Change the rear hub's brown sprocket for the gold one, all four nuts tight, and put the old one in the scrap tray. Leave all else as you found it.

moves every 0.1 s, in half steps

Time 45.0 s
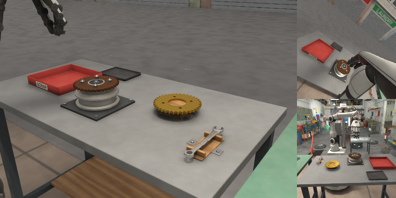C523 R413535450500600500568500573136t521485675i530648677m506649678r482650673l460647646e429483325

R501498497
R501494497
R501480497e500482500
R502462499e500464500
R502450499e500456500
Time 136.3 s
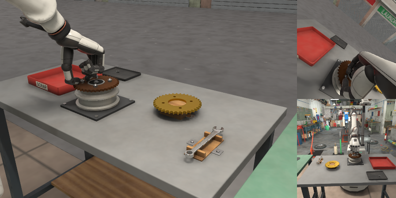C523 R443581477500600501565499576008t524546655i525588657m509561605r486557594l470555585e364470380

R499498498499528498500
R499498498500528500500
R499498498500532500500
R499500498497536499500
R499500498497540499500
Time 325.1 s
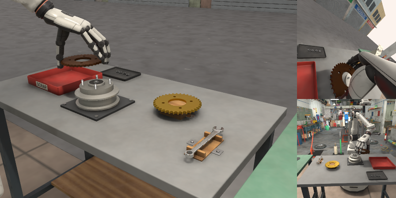C523 R439568500512599502599488509136t521484674i530645678m506645678r483641673l461636652e372471398

R450490567499498504500
R450490567499498504500
R448490568
R450490567501500504500
R451490565t498515502i497476504
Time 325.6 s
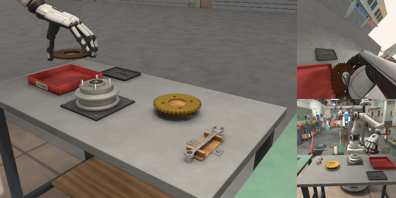C523 R423567520509600501599491508136t521484674i530645678m506645678r483641673l461636652e373474412

R450490567
R450492567501498504500
R453498564
R460520553503498503500
R468546539507498502500
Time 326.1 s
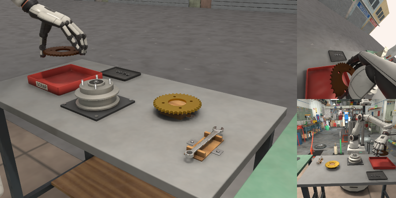C523 R410571538507600502599493509136t522484674i530645678m506645678r483641673l461636651e370480427

R483566519509500501500
R495572504510500503500
R500572494511498502500
R501564491511498502500
R501546491511500502500
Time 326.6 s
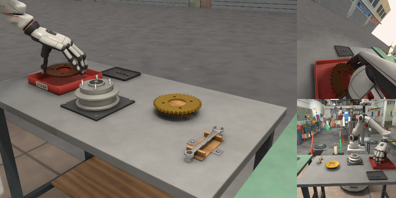C523 R409591540505599510599494510136t522484674i530645678m506645678r482641673l461636651e370483432

R503532490511500500500
R502520493511500500500
R500512494
R501502496504500501500
hold
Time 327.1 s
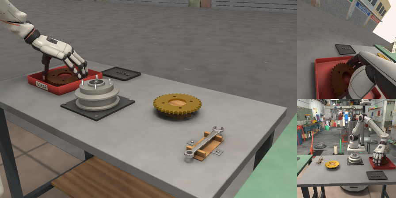C523 R409596540504598517599494509136t522484674i530645678m506645678r482641673l461636651e370483431

R501498496499500498500
hold
Rt496513502i498479504m502489501r502497500
Rt496508500i498484503m502491500r502498500
R499496496t496505500i498487503m502492500
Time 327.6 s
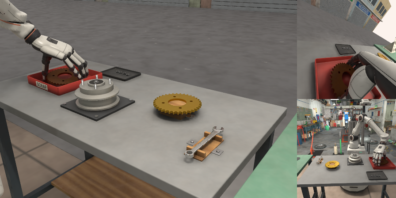C523 R409596539504598517599495509136t522483674i530644678m506644678r483641673l461636651e371483431

Rt497503499i499489502m501493500
Rt498502500i499492502m500495500r500498500
Rt499501500i500494501m500496500
Rt499501500i500496501
Rt500501500r499500500
